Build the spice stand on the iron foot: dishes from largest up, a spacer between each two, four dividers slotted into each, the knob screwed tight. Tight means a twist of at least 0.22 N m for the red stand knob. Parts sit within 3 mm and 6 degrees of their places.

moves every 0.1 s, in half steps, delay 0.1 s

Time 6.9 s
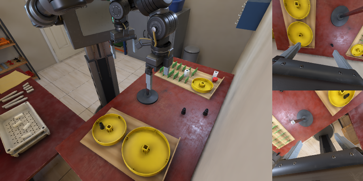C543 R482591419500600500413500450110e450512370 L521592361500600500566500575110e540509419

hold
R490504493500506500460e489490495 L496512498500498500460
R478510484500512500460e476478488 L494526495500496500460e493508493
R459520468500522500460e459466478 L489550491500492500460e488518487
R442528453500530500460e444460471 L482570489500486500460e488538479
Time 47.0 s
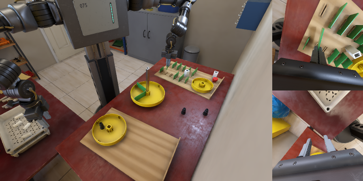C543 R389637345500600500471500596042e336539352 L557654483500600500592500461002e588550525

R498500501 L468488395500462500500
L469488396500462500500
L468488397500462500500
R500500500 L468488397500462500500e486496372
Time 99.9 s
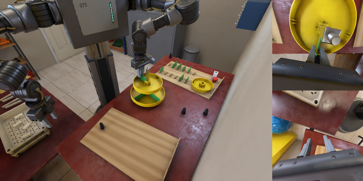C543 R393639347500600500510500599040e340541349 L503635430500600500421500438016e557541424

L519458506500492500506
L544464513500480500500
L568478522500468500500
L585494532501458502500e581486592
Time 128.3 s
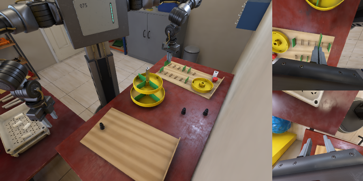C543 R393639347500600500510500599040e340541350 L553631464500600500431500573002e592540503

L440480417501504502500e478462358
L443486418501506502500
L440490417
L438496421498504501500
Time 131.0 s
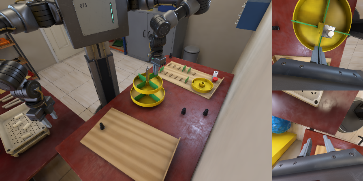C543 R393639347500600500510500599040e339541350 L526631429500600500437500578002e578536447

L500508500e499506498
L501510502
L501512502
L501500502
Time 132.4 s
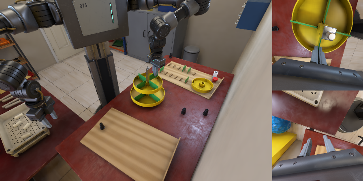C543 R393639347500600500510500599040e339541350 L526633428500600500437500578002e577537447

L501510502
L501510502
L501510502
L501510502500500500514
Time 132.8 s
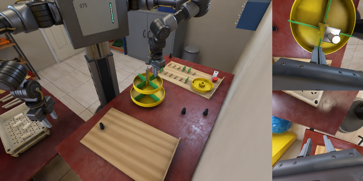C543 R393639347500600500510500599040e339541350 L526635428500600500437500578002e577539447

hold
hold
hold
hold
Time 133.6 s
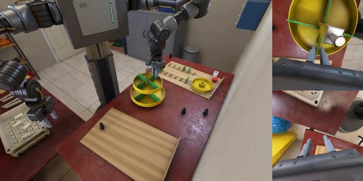C543 R393639347500600500510500599040e339541350 L526637428500600500437500578016e577540447

L500482500
L504468502
L512460506
L533464511502498499532
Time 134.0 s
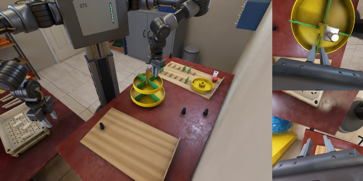C543 R393639347500600500510500599040e339541350 L526633429500600500437500578016e578537447

L560478518500496500500
L582494525500494500500
L596504530500494500500e540498599
L601508530500492500500e535498603
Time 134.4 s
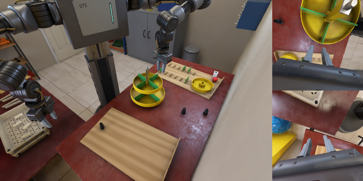C543 R393639347500600500510500599040e339541350 L538628432500600500435500576034e585533461

L600508529500492500500
L599510527499492498500
L602514528499492498500
L600514526502492499500
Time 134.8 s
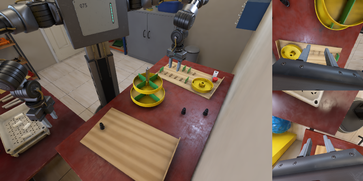C543 R393639347500600500510500599040e339541350 L560630439500600500431500572048e591534483

L600516526502492499500e504504554
L600516526499492498500
L598516523499492498500
L599518527500492500500
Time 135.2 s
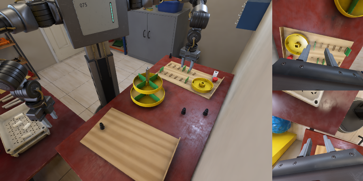C543 R393639347500600500510500599040e340541350 L582633444499600500426500568048e592536497

L598518526499492498500
L598520526499492498500
L599520524502492499500e501506494
L599520524500492497500e499504486
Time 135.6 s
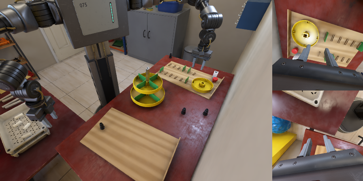C543 R393639347500600500510500599040e339541350 L603637451499600500423499563048e592538502

L597520521499492498500
L599524524499492498500
L599526524499492498500
L588526523502492499500
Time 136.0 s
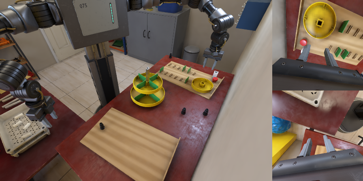C543 R393639347500600500510500599040e339541350 L625642456499600500419500559048e592541497

L576526519502494499500
L555524512500496497500
L532520507
L514514502500498500500
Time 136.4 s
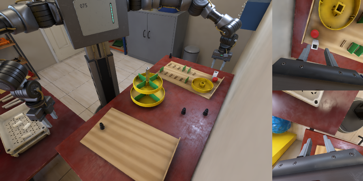C543 R393639347500600500510500599040e339541350 L642648461499600500416499555048e591549485

L506506501
hold
hold
hold
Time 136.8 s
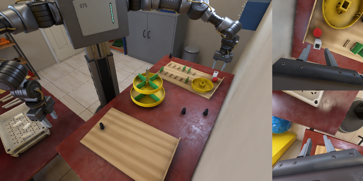C543 R393639347500600500510500599040e339541350 L644650461499600500416499554048e590552482

hold
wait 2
L497500500
hold
hold
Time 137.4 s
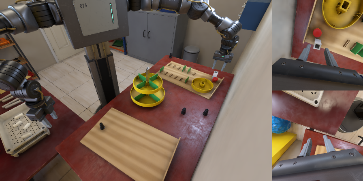C543 R393639347500600500510500599040e339541350 L644650461499600500416499554048e590552482

hold
L501512502
L500526503499500498500
L500540503
L500548503
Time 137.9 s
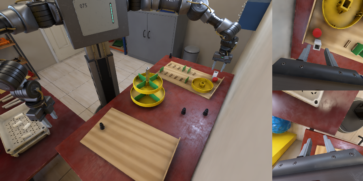C543 R393639347500600500510500599040e339541350 L644652461500600500416500554048e590554482

L502540499
L500528497
L499512498
hold
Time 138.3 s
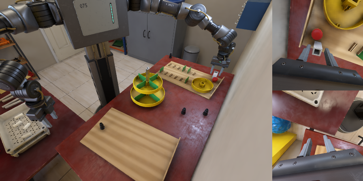C543 R393639347500600500510500599040e339541350 L644661461500600500416500554048e588562478

L500500503
L501500502500500500460
L500500500500500500460
L499500498500500500460
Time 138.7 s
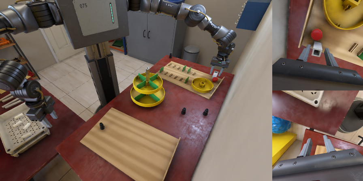C543 R393639347500600500510500599040e339541350 L644661462500600500416500554048e588563478

L500500500500500500467
hold
hold
hold
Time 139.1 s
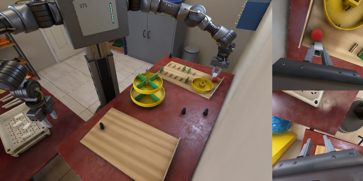C543 R393639347500600500510500599040e339541350 L644661461500600500416500554026e588563478

hold
L500484500
L498468504
L483452515
L463442524
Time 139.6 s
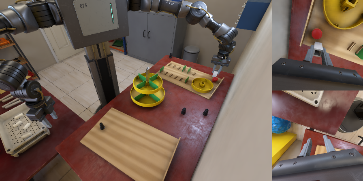C543 R393639347500600500510500599040e339541350 L643657462500600500416500554026e589559480

L437436519
L415440502501502502500
L405448482501506502500
L405454468501506502500
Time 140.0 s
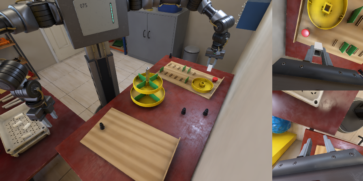C543 R393639347500600500510500599040e339541350 L628644464501600500417501555026e592545502

L405456460501506502500
L403458459500508503500
L403460459500508503500
L402460460501508502500e501482484
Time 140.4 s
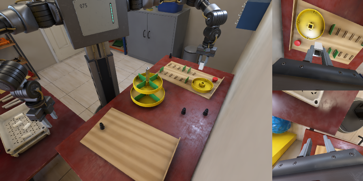C543 R393639347500600500510500599040e339541350 L608634455501600499420501560026e592540509

L402458460501508502500e502478476
L401458463501508502500e501480467
L400460464501506502500e501470457
L400460464500506503500e497464445
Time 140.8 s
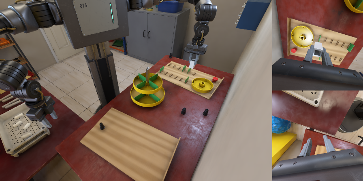C543 R393639347500600500510500599040e339541350 L587625447501600499423501564026e592536505

L400460461501508504500e496458436
L400462461502508503500e492454424
L401462463501508502500e487456421
L401462463501508502500e482460414
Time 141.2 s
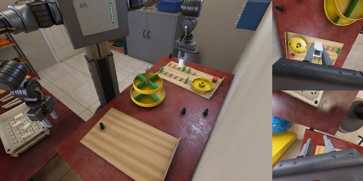C543 R393639347500600500510500599040e339541350 L566616439501600499427501568026e591527491

L399460462501508502500e471442405
L400462461501506502500e460438401
L401464463501506502500
L401462463501508502500
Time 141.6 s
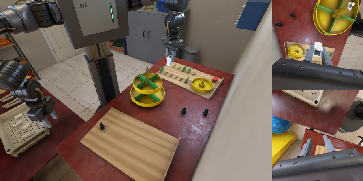C543 R393639347500600500510500599040e339541350 L545608430501600499431501572026e585515472

L401464463501508502500
L401470463501508502500
L408476465501506502500e437468420
L423484469501506502500e443474435
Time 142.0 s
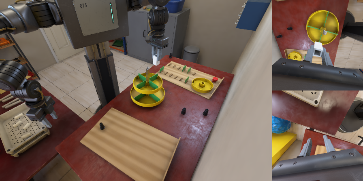C543 R393639347500600500510500599040e339541350 L523601422500600500435500576026e574507451

L448496479498504501500
L470504490498502501500
L490506497
hold
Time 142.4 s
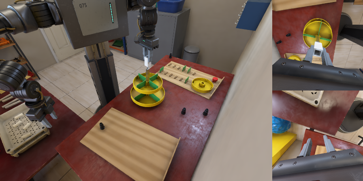C543 R393639347500600500510500599040e339541350 L513600418500600500437500578026e564504440

hold
hold
hold
L500508500
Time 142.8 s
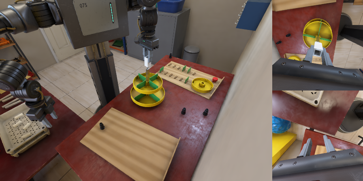C543 R393639347500600500510500599040e339541350 L513600418500600500437500578026e564505440

L501518502499500498500
L501522502
L500520500
L500518500
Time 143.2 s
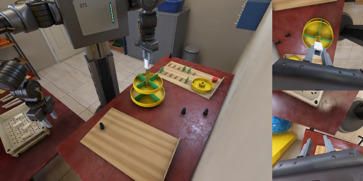C543 R393639347500600500510500599040e339541350 L513604418500600499437501578026e564507438

L500520500
L500534500
L500552500
L500566500
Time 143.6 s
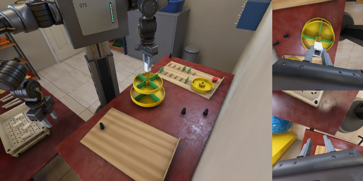C543 R393639347500600500510500599040e339541350 L513610418501600499437501578026e564512436

L500568500
L501556502
L500542500e501532492
L498526501
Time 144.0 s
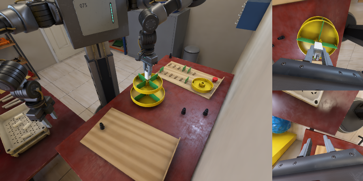C543 R393639347500600500510500599040e339541350 L514623418500600499437501578026e565524432

L498514501500500500516
L500506500
hold
hold
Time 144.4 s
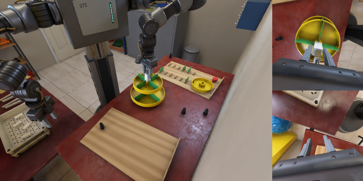C543 R393639347500600500510500599040e339541350 L513626418500600499437501578041e564527431

hold
hold
L500488500
L500472500
L501456502
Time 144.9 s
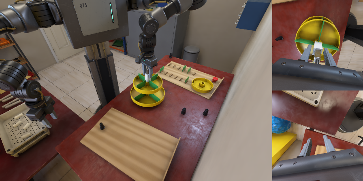C543 R393639347500600500510500599040e339541350 L513625418500600499437501578042e564527432

L502448503500502500484
L515464511500508500500
L534492520500514500500
L559518527500520500500
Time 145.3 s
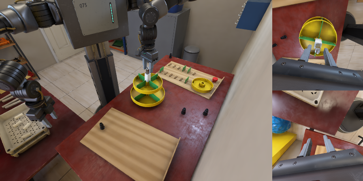C543 R393639347500600500510500599040e339541350 L515616419500600499439501580042e566519435

L579532524500524500500e558524567
L592536515500524500500
L598532506500524500500
L599530500500522500500
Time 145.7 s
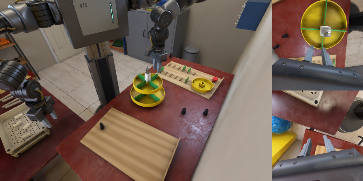C543 R393639347500600500510500599040e339541350 L531622423500600499454501589026e577524449

L602530498500522497500
L601530496500522497500e526516556
L601534496500522500500e520514548
L600534494500522500500
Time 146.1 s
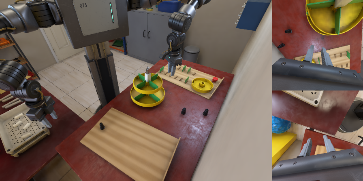C543 R393639347500600500510500599040e339541350 L553629423500600500469500595026e586529464

L601534496499524498500e515530538
L598538496499524498500e511538529
L598540496499522498500
L599540493499522498500
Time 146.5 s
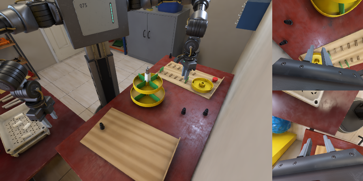C543 R393639347500600500510500599040e339541350 L574637423499600500486500599026e589535472

L595540491499522498500
L592542490499522498500
L593544492499520498500e495540476
L579542492499516498500e492544476
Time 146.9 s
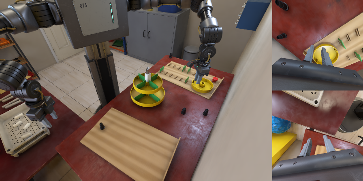C543 R393639347500600500510500599040e339541350 L596646421500600500502500600026e589541471

L560542494499514498500e489536471
L535534494500510497500e488528474
L515522497e493518483
L502512499
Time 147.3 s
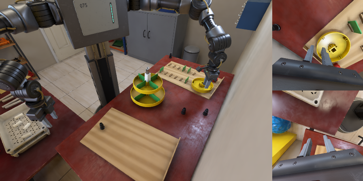C543 R393639347500600500510500599040e339541350 L609655421500600500513500599026e586549465

hold
hold
hold
hold
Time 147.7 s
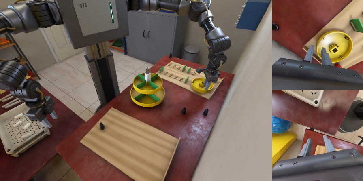C543 R393639347500600500510500599040e339541350 L610656420501600500513500599026e586550465

L502512499
L503526500500500503500
L504540502e491540494
L503546500
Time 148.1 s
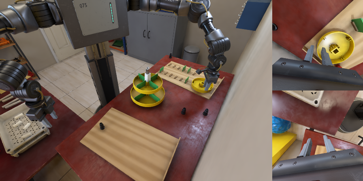C543 R393639347500600500510500599040e339541350 L610659420500600500513500599026e585552464

L500540500
L499526498
hold
L500502500
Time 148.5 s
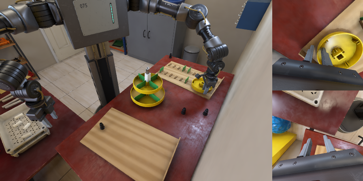C543 R393639347500600500510500599040e339541350 L610667421499600500513500599026e583560462

L501500502499500498474
hold
L500500500500500500500
hold
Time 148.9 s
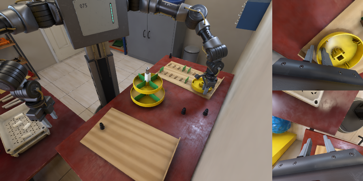C543 R393639347500600500510500599040e339541350 L610668421500600500513500599021e583560462

hold
hold
hold
hold
L500490500
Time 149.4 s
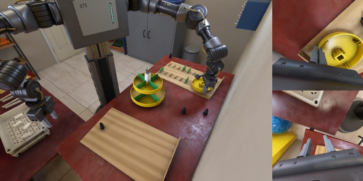C543 R393639347500600500510500599040e339541350 L610668421500600500513500599003e583560462

L500476500
L500456500
L496440501500498500500
L479428498500490500500
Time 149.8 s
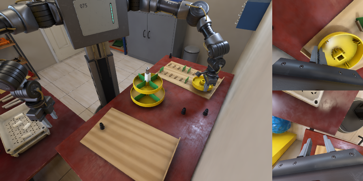C543 R393639347500600500510500599040e339541350 L610661420500600499513501599003e585556464

L462424498501480502500
L446422497501472502500
L435426495501466502500
L429428494501464502500
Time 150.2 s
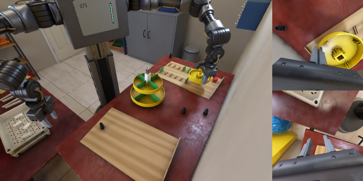C543 R393639347500600500510500599040e339541350 L601645420500600499496501600003e588546471

L428430496503464500500
L428432496501464502500e501460504
L426432494501462502500e498448497
L425434495501462502500e493442487
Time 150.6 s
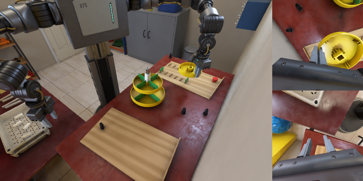C543 R393639347500600500510500599040e339541350 L586629418500600499469501595003e590538475

L423436496503462500500e491442484
L421434493501460502500e488438479
L420440496502460503500e484446475
L416440494501460502500e479438471
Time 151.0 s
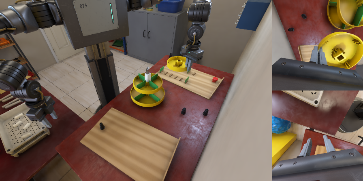C543 R393639347500600500510500599040e339541350 L569615417500600499443501582003e588526472

L416446494501460502500e474444464
L411450493501456502500e471452460
L407458491501456502500
L409476490501456502500
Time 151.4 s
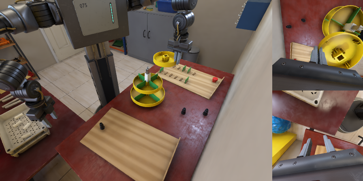C543 R393639347500600500510500599040e339541350 L551604416501600499420501560003e583514465

L413488489502458503500
L427502491502466503500
L443510492501474502500
L465514496500484500500
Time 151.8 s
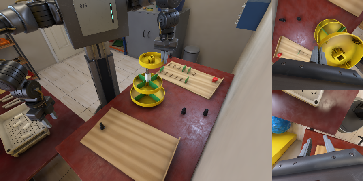C543 R393639347500600500510500599040e339541350 L534602413500600500406500535003e576511453

L483512497498492501500
L494508499
hold
hold
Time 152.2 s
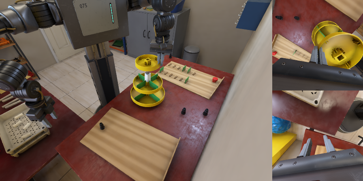C543 R393639347500600500510500599040e339541350 L530605413500600499405500530003e574513449

hold
hold
L498508501503498500500
L498518501
